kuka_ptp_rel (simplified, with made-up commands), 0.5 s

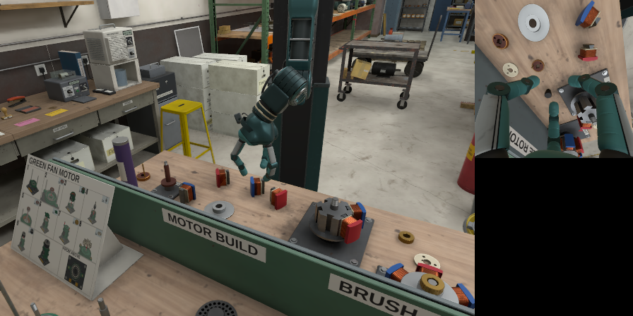R joints 4 8 105 -39 -98 -119, 427 -96 949, -2 -1 -100, -23 97 0, 55, tips 0 -36 152, 31 18 153, -31 18 152. Torso joints 809. Base. Camera 1159 -12 1383, -87 -17 -47, -17 98 -3

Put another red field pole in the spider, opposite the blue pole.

PTP_REL {A1 22.33, A2 -9.91, A3 10.67, A4 9.57, A5 12.01, A6 -18.12}
GRIP(55.8)
